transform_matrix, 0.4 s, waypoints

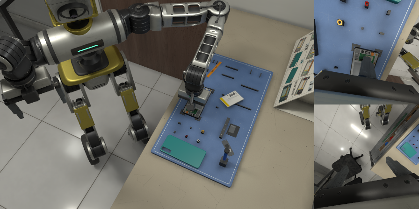R 359 -183 381, 0 0 -100, 0 100 0, 110. L 348 309 34, 0 0 -100, -76 -65 0, 0. Base. Camera 910 -45 1059, -52 19 -83, 40 92 -4
right matrix: -1.000 0.000 0.002 0.359 0.000 1.000 -0.002 -0.183 -0.002 -0.002 -1.000 0.381; gripper: 0.110
left matrix: 0.647 -0.762 -0.005 0.348 -0.762 -0.647 0.004 0.309 -0.006 0.002 -1.000 0.034; gripper: 0.000
base: 0.000 0.000 0.000

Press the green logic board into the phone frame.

left matrix: 0.641 -0.768 -0.005 0.348 -0.768 -0.641 0.003 0.309 -0.006 0.002 -1.000 0.030
base: 0.000 0.000 -0.001
